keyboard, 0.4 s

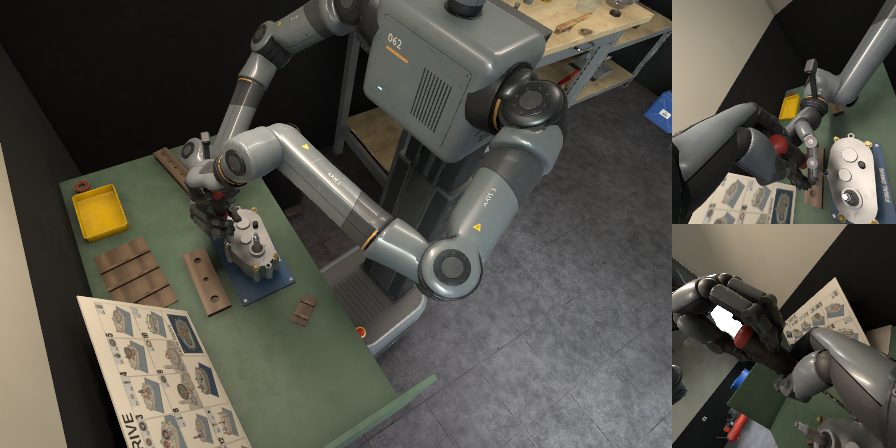R -150 722 495, 84 1 -55, -55 0 -84, 4, tips 17 36 123, 24 57 125, 6 57 125, -14 57 121. L -173 669 508, 1 100 -1, 92 -1 -40, 19, tips 17 -29 122, 25 -65 124, 6 -64 123, -13 -40 64. Base. Camera 1807, 8 82 57, 99 -10 0

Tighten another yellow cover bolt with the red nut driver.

R> x1 L> s1 e45 x11 thumb -1 7 2 index 1 -4 1
